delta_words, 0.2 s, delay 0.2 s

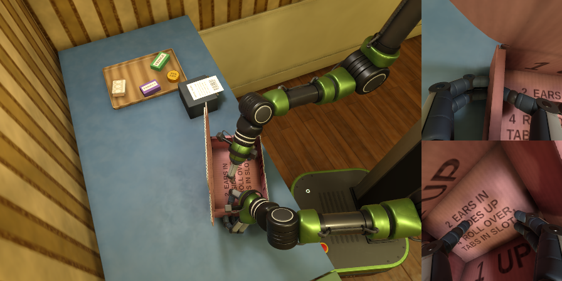R 64 886 436, 0 100 0, 51 0 86, 77, tips 0 -48 146, 12 46 146, -12 47 147. L 19 905 289, -54 84 9, -7 -15 99, 5, tips 0 11 125, 12 -11 129, -12 -12 130. Base. Camera 921, -3 86 52, 100 3 0

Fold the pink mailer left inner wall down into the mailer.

R left 5 down 1 near 10 ccw 2 open 1t500500500i500501501m500500500 L left 1 down 1 near 12 ccw 2 close 5t500491495i500507496m500510494 B500500500
